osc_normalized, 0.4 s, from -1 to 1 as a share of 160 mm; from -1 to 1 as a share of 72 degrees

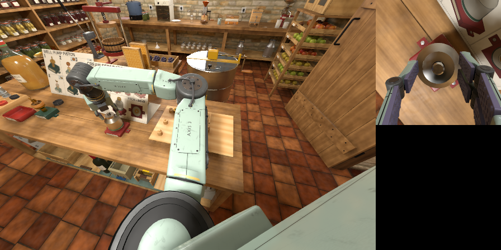R 808 163 124, 34 10 -94, 27 -96 0, 56. Base. Head -22 48. Camera 229 -30 556, 62 -25 -74, -38 -93 0

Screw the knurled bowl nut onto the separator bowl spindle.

[-0.028, -0.164, 0.196, -0.031, -0.002, 0.060, 0.19, 0.000, 0.000, 0.000, 0.000, 0.000]
